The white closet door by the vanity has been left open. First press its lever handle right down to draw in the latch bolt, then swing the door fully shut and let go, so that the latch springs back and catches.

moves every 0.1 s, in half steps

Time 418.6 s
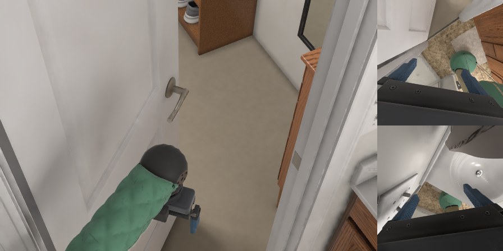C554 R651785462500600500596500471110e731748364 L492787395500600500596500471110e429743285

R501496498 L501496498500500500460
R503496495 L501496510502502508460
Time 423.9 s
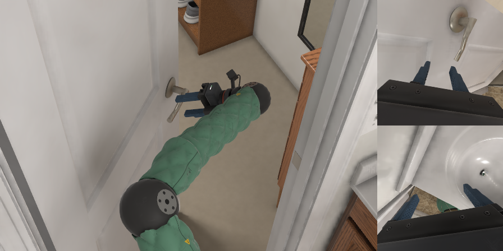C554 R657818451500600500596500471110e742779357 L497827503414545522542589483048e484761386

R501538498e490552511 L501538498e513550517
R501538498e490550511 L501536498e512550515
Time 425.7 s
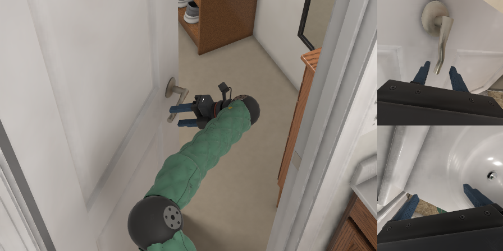C554 R657837451500600500596500471110e741799357 L491849510413543522540590483048e486783389

L468508519503500503500
L473506509
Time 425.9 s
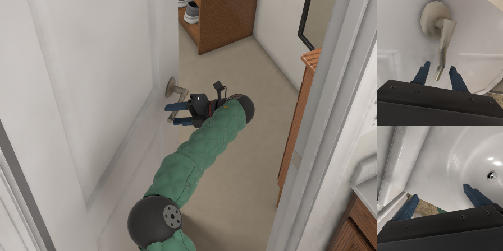C554 R657837451500600500596500471110e741799357 L488850512412542522539591484048e486784390

L484502502
hold
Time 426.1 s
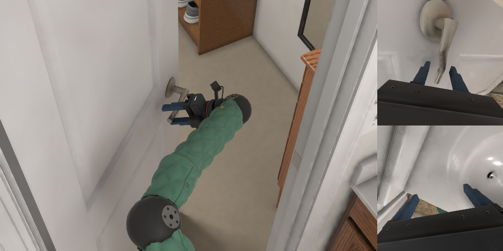C554 R657837451500600500596500471110e741799357 L487850513412542522539591484048e485785390

L501496498
hold
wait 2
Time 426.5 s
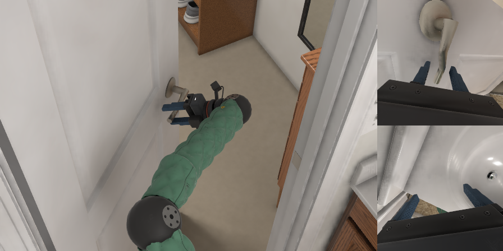C554 R657837451500600500596500471110e741799357 L487851513412542522539591484048e485785390

hold
L503494495
hold
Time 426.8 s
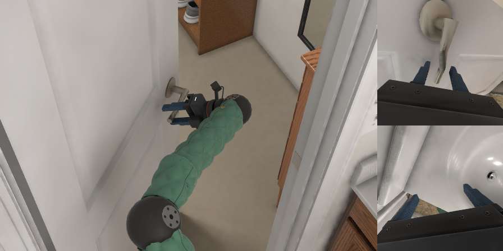C554 R657837451500600500596500471110e741799357 L487850513412542522539591484048e485785390

hold
hold
L501496498500500500460
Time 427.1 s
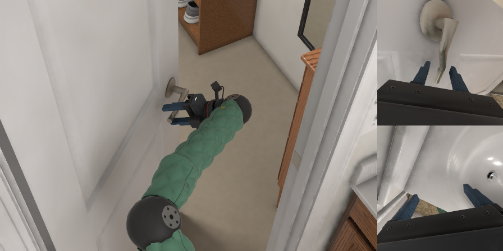C554 R657837451500600500596500471110e741799357 L487850513412542522539591484048e485785390

L501496498500500500460
L501496498500500500460
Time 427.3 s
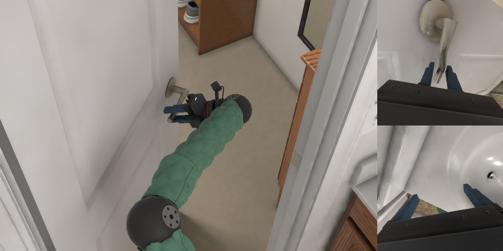C554 R657837451500600500596500471110e741799357 L487850513412542522539591484019e485785390

L501496498500500500471
hold
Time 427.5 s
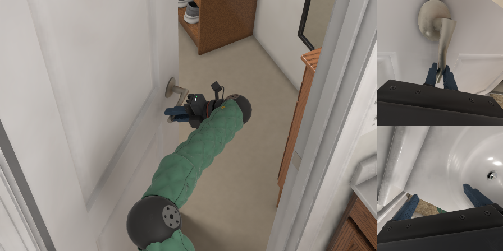C554 R657837451500600500596500471110e741799357 L487851513412542522539590483016e485785390

L501492496
L501496498510498498500
